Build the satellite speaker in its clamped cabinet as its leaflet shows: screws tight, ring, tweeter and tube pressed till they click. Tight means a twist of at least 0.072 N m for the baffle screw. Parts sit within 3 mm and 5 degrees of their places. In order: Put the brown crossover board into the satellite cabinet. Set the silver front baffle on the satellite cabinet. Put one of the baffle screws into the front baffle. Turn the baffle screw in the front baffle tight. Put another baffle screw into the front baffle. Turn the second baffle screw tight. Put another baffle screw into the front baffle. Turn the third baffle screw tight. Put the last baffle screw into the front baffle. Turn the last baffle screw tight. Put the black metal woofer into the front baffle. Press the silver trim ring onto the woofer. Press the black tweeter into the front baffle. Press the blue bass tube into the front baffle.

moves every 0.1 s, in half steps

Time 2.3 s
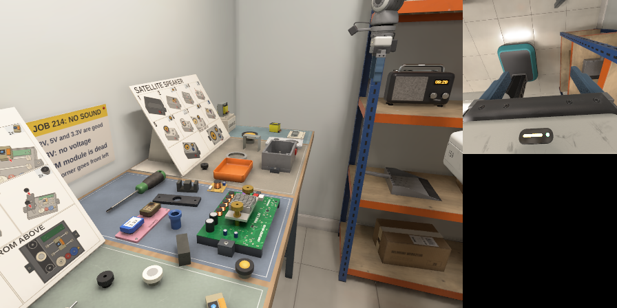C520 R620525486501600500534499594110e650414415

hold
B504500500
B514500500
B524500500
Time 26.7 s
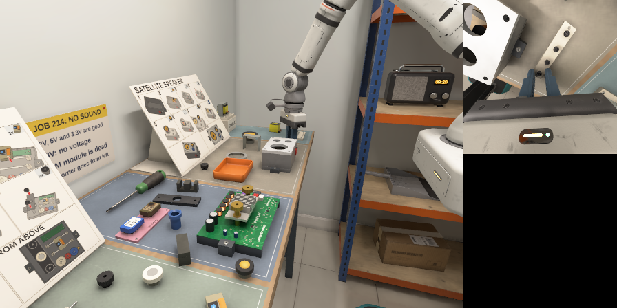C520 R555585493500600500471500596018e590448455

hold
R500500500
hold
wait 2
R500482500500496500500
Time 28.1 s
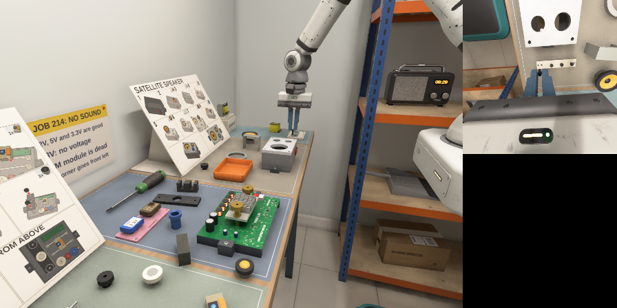C520 R555567488500600500403500523007e596436445

R497488455500400500500
R497494457500408500500
R498498459500420500500
R497502466501444502500
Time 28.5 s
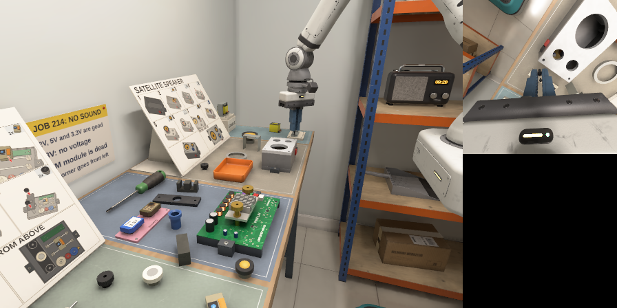C520 R554565479500600500410500456007e596433440

R498506472498468501500
R499506483498486501500
R499502494500496500500
hold
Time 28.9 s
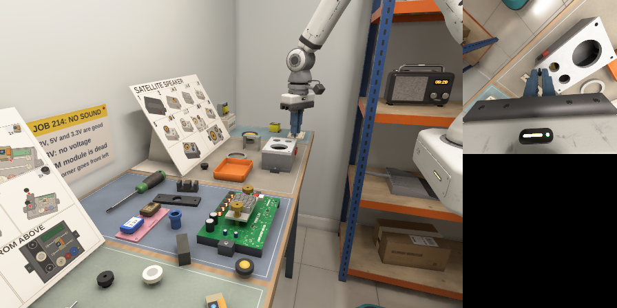C520 R554566474500600500418500443007e596432438

hold
R501500502
R501504502
R499508503
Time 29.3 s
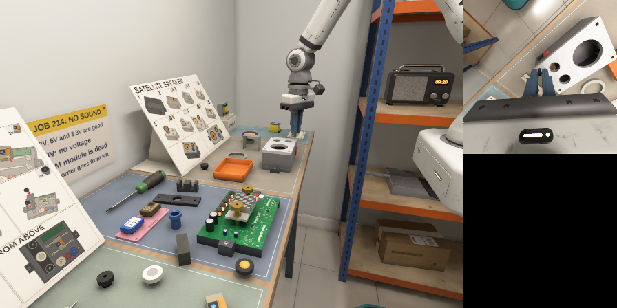C520 R554567475500600500418500443007e596433438

R499510503
R501510502
R500510500
R500510500
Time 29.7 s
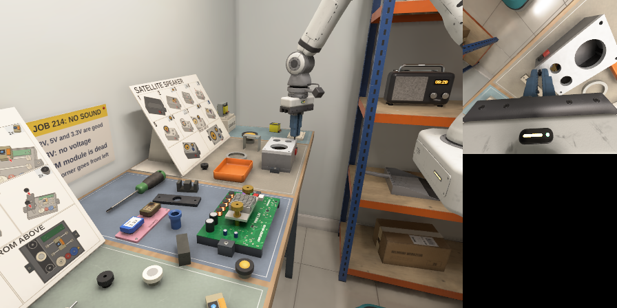C520 R554569475500600500418500443007e594434440

R500510500
R500510500
R500510500
R500510500
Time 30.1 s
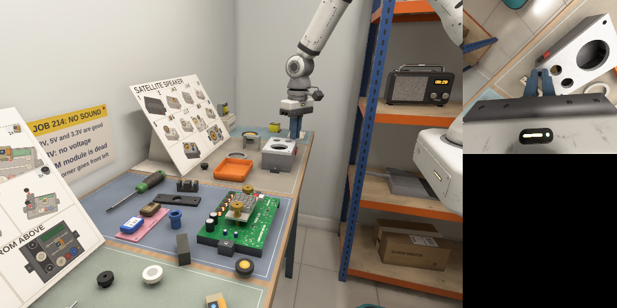C520 R554571475500600500418500443007e593435441

hold
hold
R500504500500524500500
R500504500500552500500
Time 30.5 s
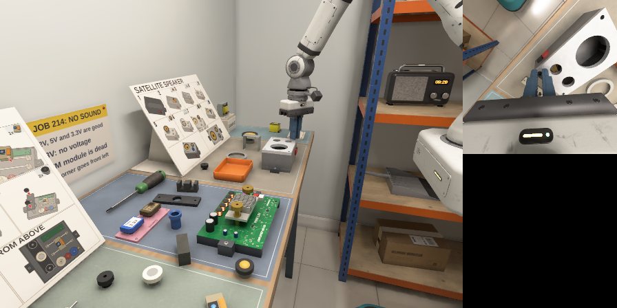C520 R554571475500600500411500454008e593435441

R500504500500584500500
R500504500500608500500
R500504500499618498500
R500504500499618498500
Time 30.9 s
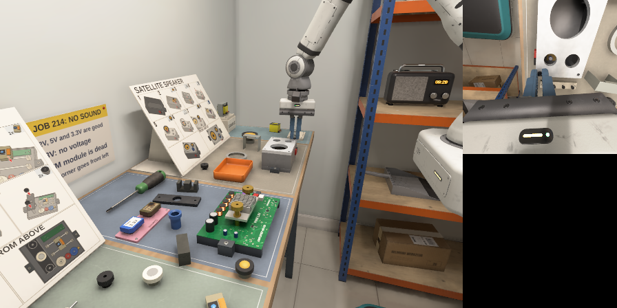C520 R554571475500600500405500530008e593435441

R500504500500618500500
R500504500500620500500
R500504500500620500500
R500504500500620500500
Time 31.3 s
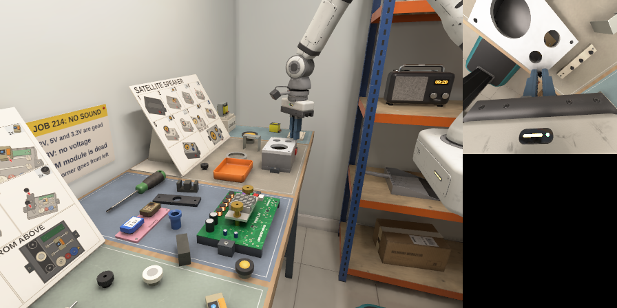C520 R554571475500600501463499593008e593435440

R500504500498620501500
R500502500497620499500
R500502500499620498500
R502502499500620500500
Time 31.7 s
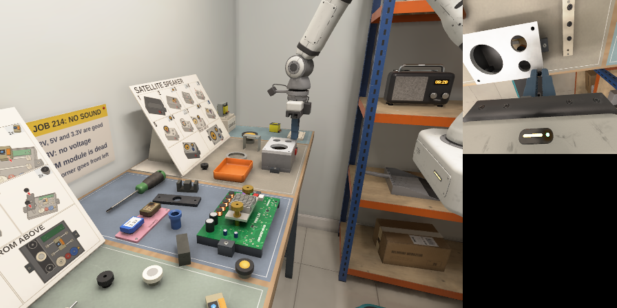C520 R554571475500600500549500587008e593436441

R500502500500620500500
R500502500498620501500
R500502500500620500500
R500502500500620500500
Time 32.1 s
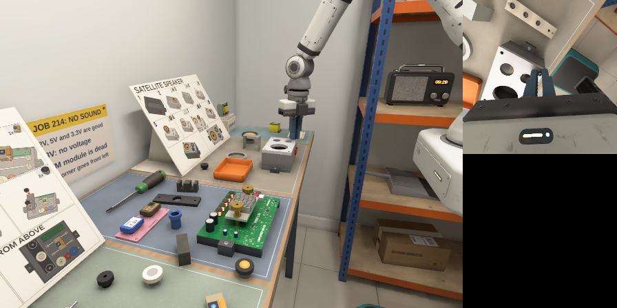C520 R554572475500600501599500516008e593435441

R500502500500620500500
R500502500498620501500
R500502500498620501500
R500502500500620500500
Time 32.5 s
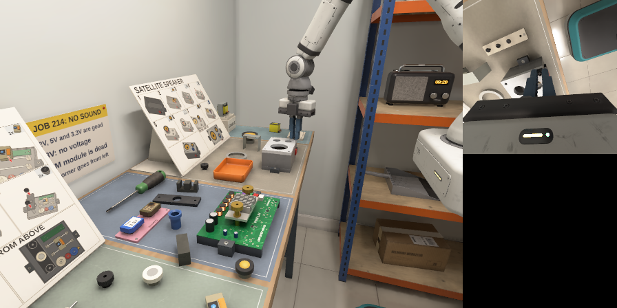C520 R554572475500600500575500433008e593436441

R500502500500620500500
R500500500500620500500
R500500500500620500500
R501500502500614500500
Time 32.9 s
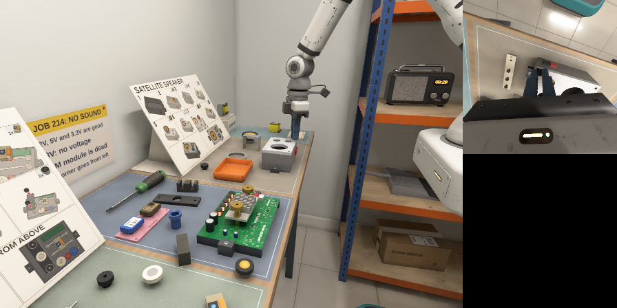C520 R554572475500600500495500400008e593435441

R501500502500594500500
R501500502500564500510
R501500502500512500507
R501500502500462500500
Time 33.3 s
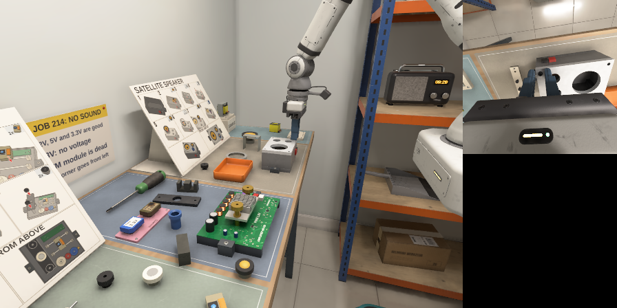C520 R554572475500600500466500406018e593435441

R500500500500420500500
R500500500500392500500
R500500500500382500500
R500500500500382500500
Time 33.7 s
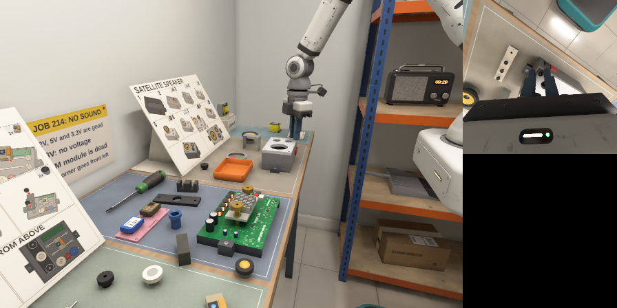C520 R554572475500600500543500410015e593436441

R500500500500382500500
R500500500500382500500
R502500499500382500500
R502498499501382502500
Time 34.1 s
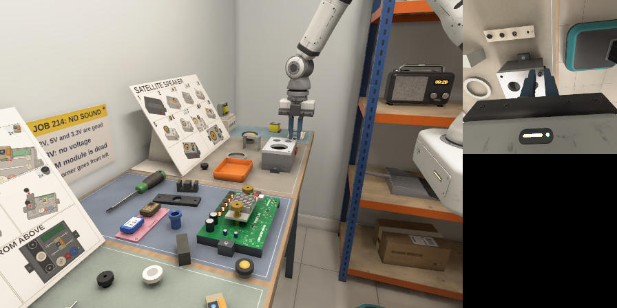C520 R554572475500600500597500476015e593436441

R500498500501382502500
R500500500500382500500
R500500500500380500500
R500500500500380500500
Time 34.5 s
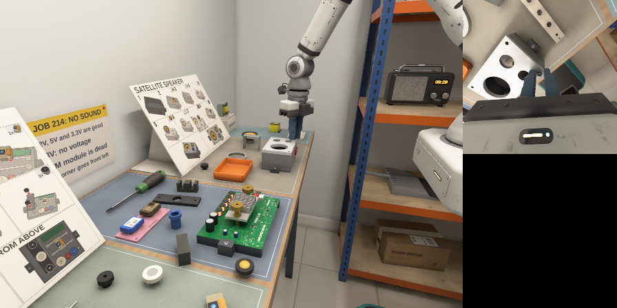C520 R554572475500600500579500561015e593436441

R500500500500382500500
R500500500500382500500
R500500500500382500500
R500500500501382502500
